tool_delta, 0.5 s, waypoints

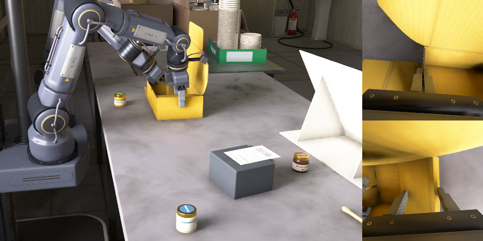R 6 461 1482, 6 94 33, 21 31 -93, 65. L -12 485 1689, 74 65 18, 23 0 -97, 2. Base. Camera 532, 1 35 94, 100 -2 0

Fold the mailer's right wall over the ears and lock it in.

R498515532465501495467 L496500505500500501498 B500500500
